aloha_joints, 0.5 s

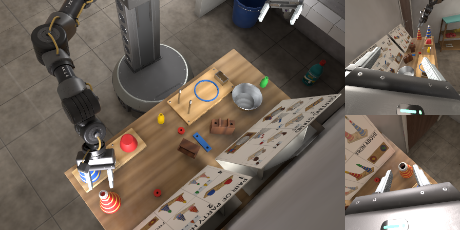R joints 101 52 -106 56 -58 -10 -58, 703 -630 198, 51 -28 -81, -48 -87 0, 55. L joints 45 47 -15 112 -56 10 -132, 572 201 337, 44 -89 -14, -83 -34 -44, 110. Torso joints 708. Camera 1007 -595 1190, -34 27 -90, 57 82 3
[0.791, 0.820, -0.271, 1.951, -0.979, 0.183, -2.304, 1.00, 1.765, 0.910, -1.844, 0.971, -1.007, -0.173, -1.019, 0.50, 0.708]

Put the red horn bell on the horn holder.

[0.790, 0.821, -0.270, 1.952, -0.978, 0.184, -2.304, 1.00, 1.697, 0.867, -1.852, 0.859, -0.935, -0.128, -1.061, 0.46, 0.708]
